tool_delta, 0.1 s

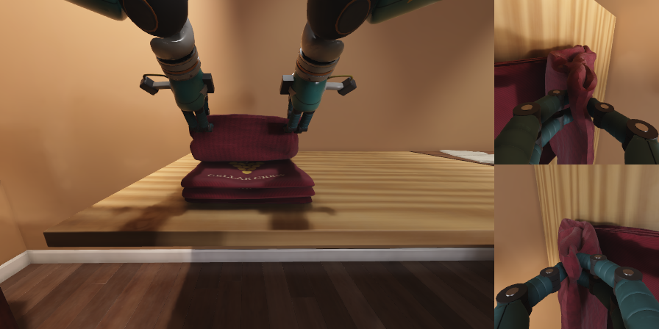R 109 1 416, 1 59 81, -1 81 -59, 3, tips 0 -16 146, 12 5 146, -12 4 147. L -102 0 413, 1 58 81, 0 -81 58, 3, tips 0 17 146, 12 -4 147, -12 -3 146. Base. Head 0 14. Camera 163, 0 24 97, 100 0 0

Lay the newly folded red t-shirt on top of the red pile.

R501519497500500500497t500530484i500480489m500478488 L500481497500500500497t500470484i500522488m500520489 E500499
